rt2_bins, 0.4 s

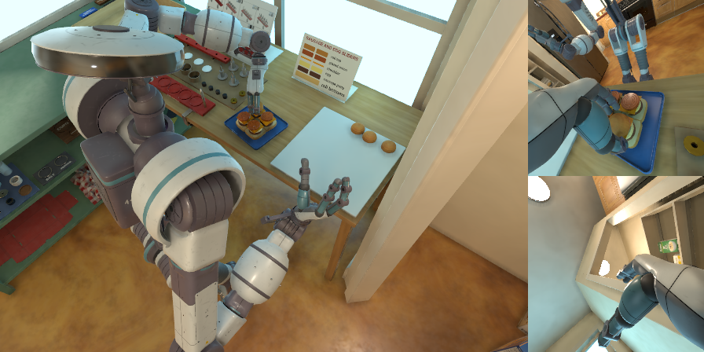R 326 -288 1249, 48 34 81, -7 -91 42, 119, tips 21 -14 152, 30 130 154, 6 130 154. L 548 295 924, -1 -1 -100, 68 73 -1, 66, tips 21 -15 154, 34 -101 155, 9 -101 155. Base. Camera -79 -601 1998, 32 45 -83, 77 -64 -5

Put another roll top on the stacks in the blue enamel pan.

0 128 128 128 128 128 128 0 128 128 128 128 128 128 128 128 128 142 110 159 128 128 146 114 128 128 128 128 128 128 128 128 128 128 128 128
